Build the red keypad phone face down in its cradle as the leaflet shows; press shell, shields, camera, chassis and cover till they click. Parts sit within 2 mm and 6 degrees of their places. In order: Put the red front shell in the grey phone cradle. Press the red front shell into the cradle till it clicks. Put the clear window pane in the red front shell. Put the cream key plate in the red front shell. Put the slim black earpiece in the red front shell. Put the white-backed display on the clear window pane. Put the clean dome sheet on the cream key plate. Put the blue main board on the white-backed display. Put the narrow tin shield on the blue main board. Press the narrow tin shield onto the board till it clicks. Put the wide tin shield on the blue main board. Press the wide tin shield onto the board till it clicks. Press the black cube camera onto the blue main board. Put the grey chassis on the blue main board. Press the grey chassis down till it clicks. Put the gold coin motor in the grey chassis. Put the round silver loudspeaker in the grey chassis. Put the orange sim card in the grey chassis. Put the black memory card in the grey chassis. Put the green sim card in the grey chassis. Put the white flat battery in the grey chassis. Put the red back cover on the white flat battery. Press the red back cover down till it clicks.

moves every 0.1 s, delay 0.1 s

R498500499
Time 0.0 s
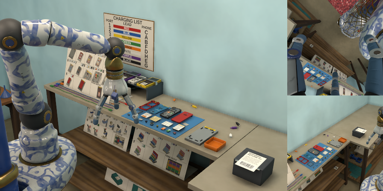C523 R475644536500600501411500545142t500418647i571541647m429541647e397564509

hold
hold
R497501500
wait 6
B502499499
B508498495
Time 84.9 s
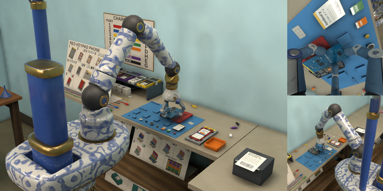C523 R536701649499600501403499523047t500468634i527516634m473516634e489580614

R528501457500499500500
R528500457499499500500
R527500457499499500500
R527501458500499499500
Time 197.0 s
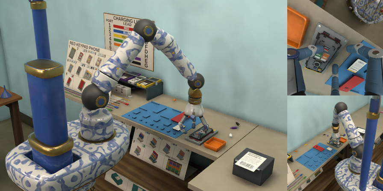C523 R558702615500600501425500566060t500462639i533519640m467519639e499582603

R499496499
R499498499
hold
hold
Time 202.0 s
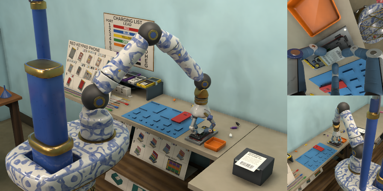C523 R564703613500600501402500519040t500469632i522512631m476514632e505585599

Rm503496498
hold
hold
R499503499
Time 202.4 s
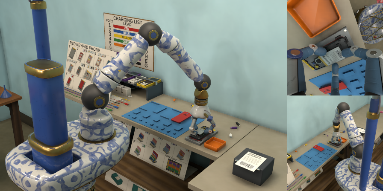C523 R564703613500600501402500519040t500469632i522512631m476514632e505585599

R498505498500501500500
R498505498t500503499i499500500m504496498
R498503499500500501500
hold
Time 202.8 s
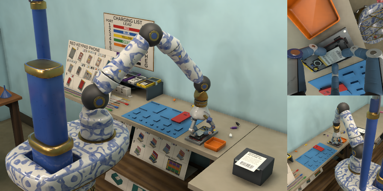C523 R564705612499600501402499520040t500469632i522512631m476514632e506586599

hold
hold
Rt500502500m502498499
Rt500500499i500499500m500500501
Rt500499501i501501500m499501500
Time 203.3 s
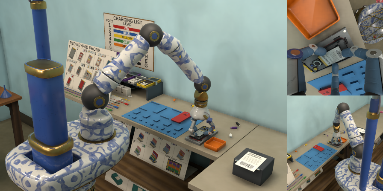C523 R564705612499600501402499520040t500469633i522513632m476514632e506586599

Ri502501500m498501500
Ri503502500
Ri505503501m497501500
Rt500500499m498501500
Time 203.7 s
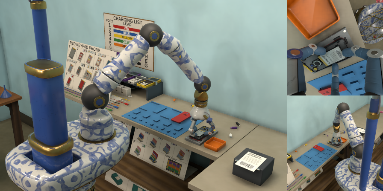C523 R564705612499600501402499520044t500468634i525514632m474515632e506586599

hold
hold
R499499499
R499497499
R499497499
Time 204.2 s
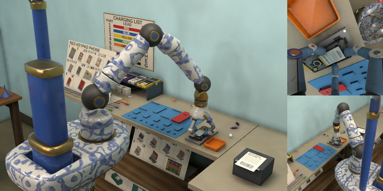C523 R564705612499600501402499520047t500468633i527516632m473516632e505585599

R500498499
hold
hold
hold
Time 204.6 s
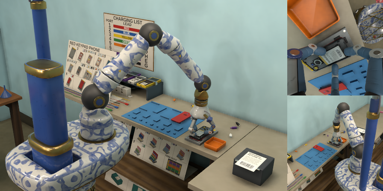C523 R564704612499600501402499520047t500468632i527516632m473516632e505585599

R499496500
R499492500t500498503i503502504m497502504
R498490503500501500500t500495507i508505510m492505510
R496490509500503500500t500488513i511507513m489507513
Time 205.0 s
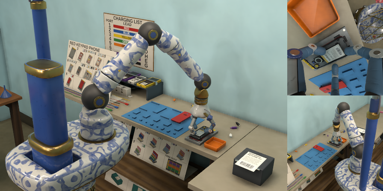C523 R563701613499600501402499520054t500466636i531518637m469518637e504584599

R491493525500508500500t500485511i513507510m487507510
R486497541500512500500
R483499552500514500500
R481499557500516500500
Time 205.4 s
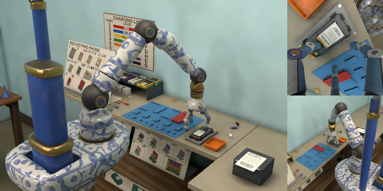C523 R558699630499600501407499536083t500451647i543525647m457525647e499584607

R481499559500517499500t500498500
R481500558501517499500
R482500555501516500500t500499500
R485499547501513500500
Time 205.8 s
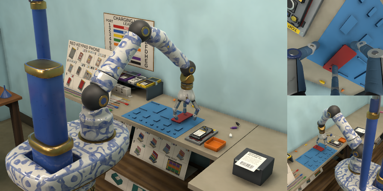C523 R549699655500600501419499559084t500450647i543525647m456525647e493587620

R490499531501509500500
R494500515500505500500
R497500505
hold
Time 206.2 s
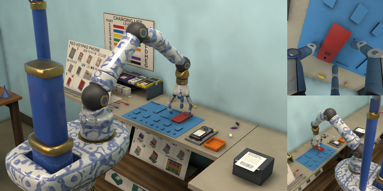C523 R546699665499600501425499566084t500450647i543525647m456525647e491590625

hold
hold
R499504499
R499509499
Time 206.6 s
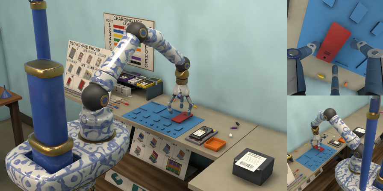C523 R546699665499600501425499566084t500450647i543525647m456525647e491590625

R500512499
R500513499
R499511499
R499508499
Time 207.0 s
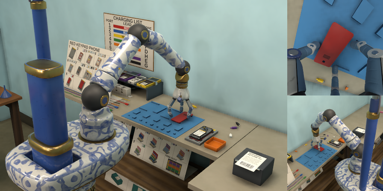C523 R546705665499600501425499566084t500450647i543525647m456525647e493592626

R499505499
R499503499
hold
hold
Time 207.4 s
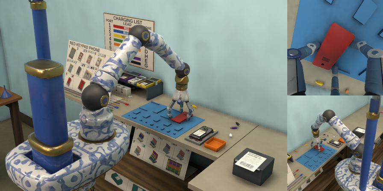C523 R546706665499600501425499566084t500450647i543525647m456525647e493593626

Rt500503500i498499500m503499500
Rt500505500i496498500m504498500
Rm504498500
Rt500505498i496498499m504498499
Rt500500499i496497498m504497498
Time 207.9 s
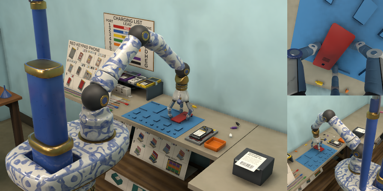C523 R546706665499600501425499566077t500454647i540524647m460523647e493593626

Rt500503499i496497499m504497499
Rt500504500i498498500m502498500
Rt500507500i498498501m502498501
Rm502497501
Rt500505500i498497500m502496500
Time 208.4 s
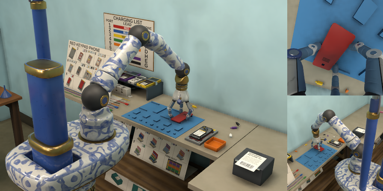C523 R546706665499600501425499566073t500455646i537523646m462523646e493593626

hold
R500499499
R500495499
R500490498
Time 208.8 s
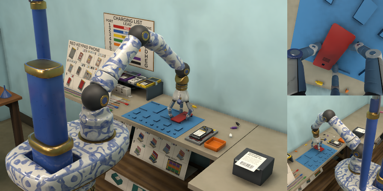C523 R547706665499600501425499566072t500455647i537522647m463522646e493593626

R501485492i499496500m501497500
R505483483e500495495
R511486469
R517492455
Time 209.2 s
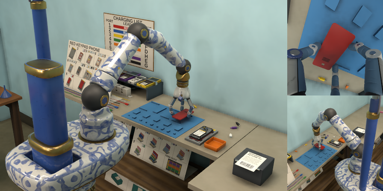C523 R548699660500600501425499566073t500454647i537522647m462522647e492588622

R521496446
R522499442
R522501442
R520501446
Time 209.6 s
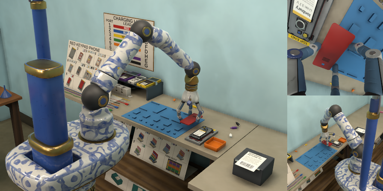C523 R558698636500600501425499566073t500454647i537522647m462522647e499585610

R516503457e514506488
R510504471
R505504484
R502504493
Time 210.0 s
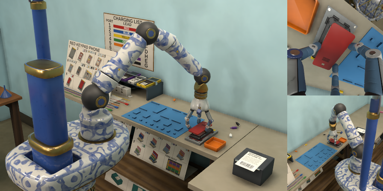C523 R565699620500600501425499566073t500454647i537522647m462522647e503586605

hold
hold
hold
R499503499
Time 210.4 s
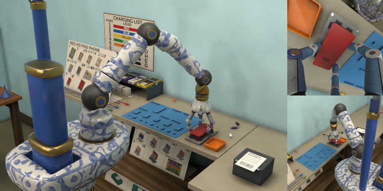C523 R566700619500600501425499566073t500454647i537522647m462522647e503586605

R499505499501500500500
R499505499501500501500
R499503499
R500502499
